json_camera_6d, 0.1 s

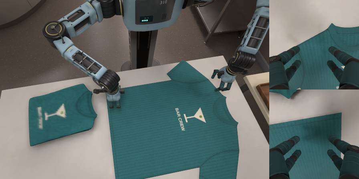R -100 53 819, 1 41 91, -3 -91 41, 63, tips 19 -39 131, 19 40 131, -19 40 131, -19 -40 131. L 468 -36 857, 1 41 91, 2 91 -41, 63, tips 19 40 131, 19 -39 131, -19 -40 131, -19 39 131. Base. Camera 852, -1 -41 -91
{"right": {"position": [-0.100, 0.053, 0.819], "rotation": [-1.000, 0.028, 0.000, -0.026, -0.913, 0.408], "gripper": 0.063, "thumb": [0.019, -0.039, 0.131], "index": [0.019, 0.040, 0.131], "middle": [-0.019, 0.040, 0.131], "ring": [-0.019, -0.040, 0.131]}, "left": {"position": [0.468, -0.036, 0.857], "rotation": [1.000, -0.026, 0.000, 0.023, 0.912, -0.410], "gripper": 0.063, "thumb": [0.019, 0.040, 0.131], "index": [0.019, -0.039, 0.131], "middle": [-0.019, -0.040, 0.131], "ring": [-0.019, 0.039, 0.131]}, "base": [0.000, 0.000, 0.000]}

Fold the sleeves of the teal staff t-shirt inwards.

{"right": {"position": [-0.122, 0.074, 0.831], "rotation": [-0.990, 0.128, -0.056, -0.139, -0.901, 0.411], "gripper": 0.063, "thumb": [0.019, -0.040, 0.131], "index": [0.019, 0.040, 0.131], "middle": [-0.019, 0.040, 0.131], "ring": [-0.019, -0.040, 0.131]}, "left": {"position": [0.460, -0.020, 0.870], "rotation": [0.989, -0.136, 0.050, 0.145, 0.902, -0.406], "gripper": 0.063, "thumb": [0.019, 0.040, 0.131], "index": [0.019, -0.040, 0.131], "middle": [-0.019, -0.040, 0.131], "ring": [-0.019, 0.040, 0.131]}, "base": [0.000, 0.000, 0.000]}
